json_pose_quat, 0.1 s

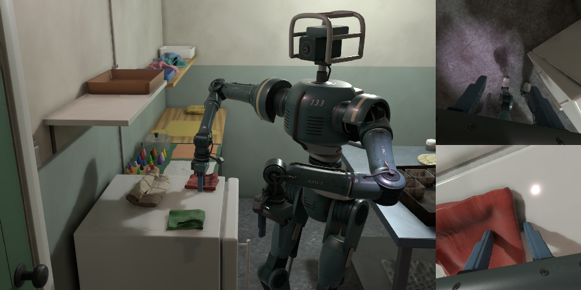R 278 -404 15, 2 -2 -100, 74 67 0, 47. L 483 215 122, 0 0 -100, 3 -100 0, 67. Base. Camera 1286 964 773, -59 -74 -32, -78 63 0
{"right": {"position": [0.278, -0.404, 0.015], "rotation": [0.015, 0.404, 0.915, -0.004], "gripper": 0.047}, "left": {"position": [0.483, 0.215, 0.122], "rotation": [0.000, -1.000, -0.013, 0.001], "gripper": 0.067}, "base": [0.000, 0.000, 0.000]}

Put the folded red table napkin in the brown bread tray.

{"right": {"position": [0.277, -0.406, 0.013], "rotation": [0.016, 0.404, 0.914, -0.002], "gripper": 0.044}, "left": {"position": [0.483, 0.214, 0.122]}}
